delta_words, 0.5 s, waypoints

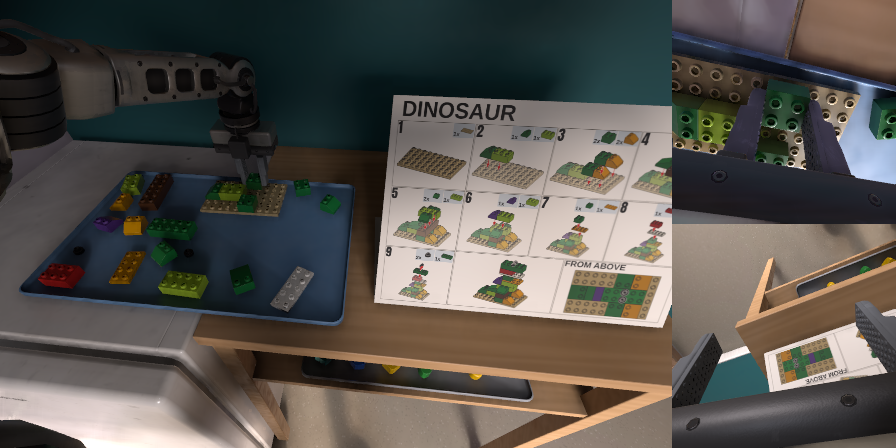R 351 199 61, 0 100 0, -97 0 26, 110. L -171 397 519, 0 100 0, 100 0 -9, 30. Base. Head 15 46. Camera 432, 0 72 70, 100 0 0

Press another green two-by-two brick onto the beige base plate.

R right 0 L down 18 close 30 B500500500
